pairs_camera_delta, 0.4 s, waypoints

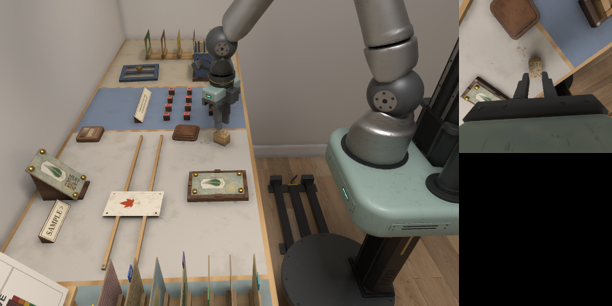R -21 -87 909, -1 78 63, 58 -50 64, 24. Base. Camera 574, 1 -78 -63

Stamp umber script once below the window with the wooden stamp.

position x=-1 y=+31 z=+27 rotation rx=+0.0 ry=-0.5 rz=-0.6 grip=+21 | base forward=+0 left=+0 turn_left=+0.0
